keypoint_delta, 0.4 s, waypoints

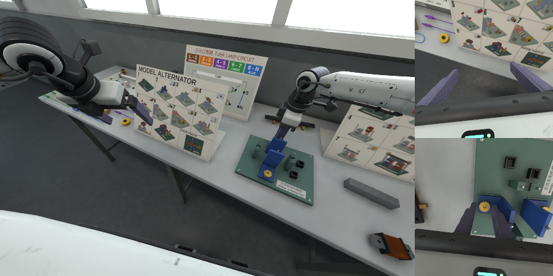R 290 439 376, 0 100 0, -51 0 -86, 38. L -258 302 345, 2 91 42, 100 0 -4, 128. Base. Head 12 48. Camera 495, 0 75 66, 100 0 0

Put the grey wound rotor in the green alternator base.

R500468499500501500500500499 L500500500 B500500500
